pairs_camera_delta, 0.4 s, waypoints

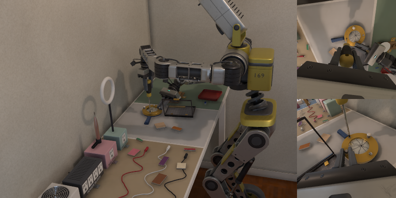R 70 46 2055, -57 75 -33, -72 -25 65, 13. L 0 -66 1961, 7 90 42, 63 -37 68, 33. Base. Camera 949, -8 -90 -42

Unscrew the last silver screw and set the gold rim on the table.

R: position x=+2 y=+7 z=+4 rotation rx=+0.6 ry=+0.4 rz=-1.1 grip=-13 | L: position x=+1 y=+2 z=+3 rotation rx=-3.3 ry=-43.4 rz=-20.8 grip=-33 | base forward=+0 left=+0 turn_left=+0.0
